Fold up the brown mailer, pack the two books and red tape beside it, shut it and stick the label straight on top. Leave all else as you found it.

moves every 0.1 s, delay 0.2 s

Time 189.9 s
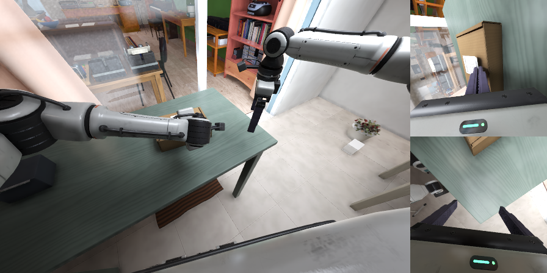C548 R550597358500600500531500595128e602527304 L479606356473565571524576439002e427539292 E488549

L494469487496500499540e489478497
L488463479495500498540e479473493
L482466473494500498540e474476490
L478472468492500498540
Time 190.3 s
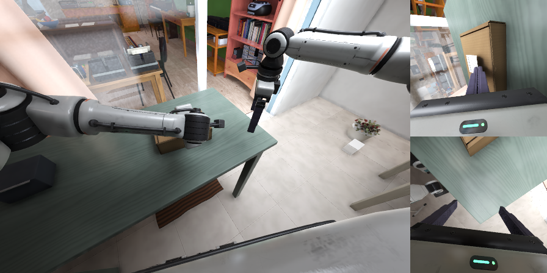C549 R550598358500600500531500595128e602527304 L477598352474567569524574437000e421532290 E488549

L476476466491500497540
L475478465491499497540
L474478464491499497540
L475478464491500497540
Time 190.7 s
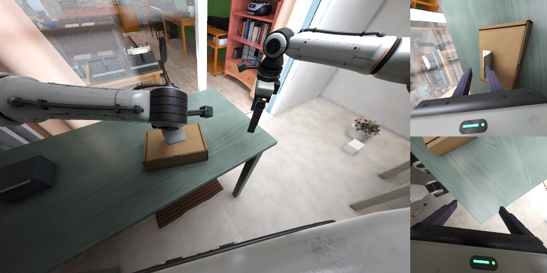C549 R550598358500600500531500595128e602527304 L468587341477575562526567430040e411526285 E488549

L477480466492500497540
L485488479495499499540
L494496493498499500540
L500500499499500500540
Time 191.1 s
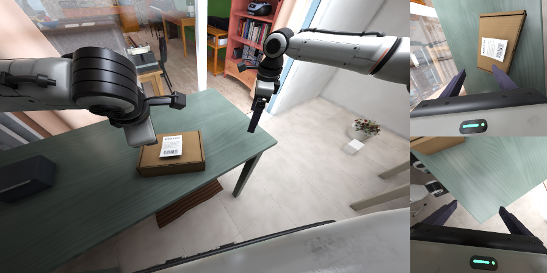C549 R550598358500600500531500595128e602527304 L457577325481583552530555422080e395521275 E488549

L501500500499500500540
L500500500
hold
hold
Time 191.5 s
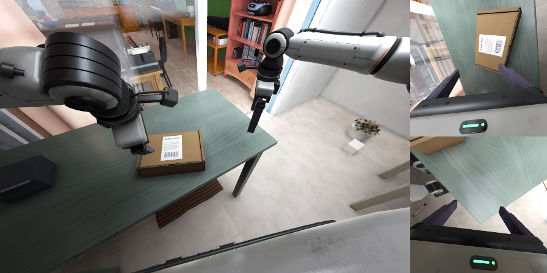C549 R550598358500600500531500595128e602527304 L456577324481584551530554421120e395521275 E488549

hold
hold
hold
hold
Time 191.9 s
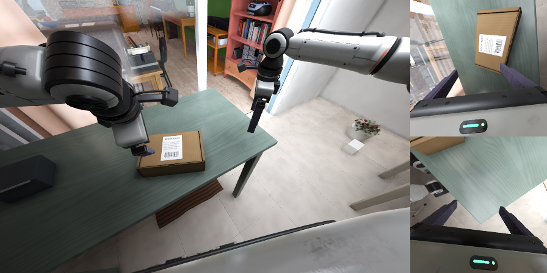C549 R550598358500600500531500595128e602527304 L456577324481584551530554421128e395521275 E488549

hold
hold
hold
hold
